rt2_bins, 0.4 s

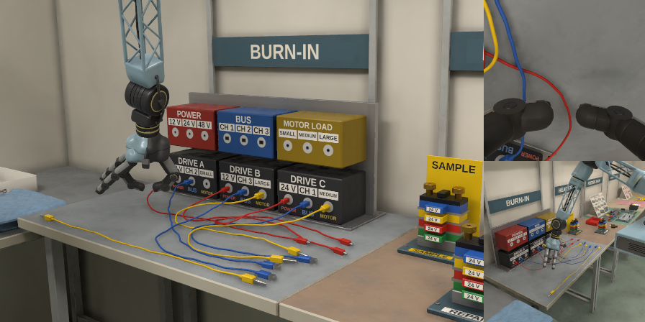R 703 162 926, 15 32 -94, -79 60 8, 19, tips 0 -22 158, 30 124 157, 0 21 160, -30 124 157. Camera -127 -1266 1330, 62 76 -20, 77 -63 -3

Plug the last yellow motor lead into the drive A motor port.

0 65 172 126 130 126 185 223 128 128 128 128 128 128 128 128 128 128 128 128
